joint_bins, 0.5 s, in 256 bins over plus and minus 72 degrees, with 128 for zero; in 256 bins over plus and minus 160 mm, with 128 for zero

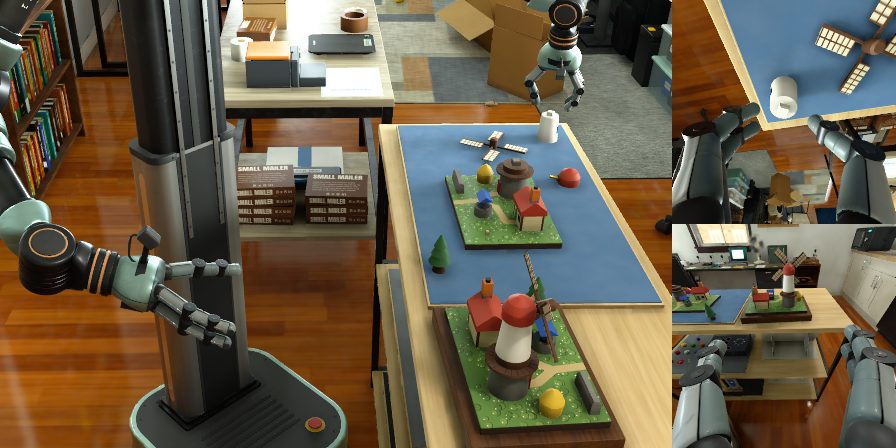R joints -17 40 82 129 -50 -18, 461 -327 190, 65 70 -29, 74 -67 3, 126, tips 0 -75 146, 12 74 147, -12 74 147. L joints -4 57 57 50 -70 8, 302 712 110, -11 18 -98, -84 -54 0, 53, tips 0 35 145, 12 -34 147, -12 -35 147. Torso joints 945. Base. Camera 1186 -832 862, -60 59 -53, 70 72 0

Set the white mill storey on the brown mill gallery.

128 128 128 128 128 128 255 128 128 128 128 128 128 128 128 128 135 122 118 122 131 122 106 128 128 128 128 128 128 128 128 128 128 128 128 128
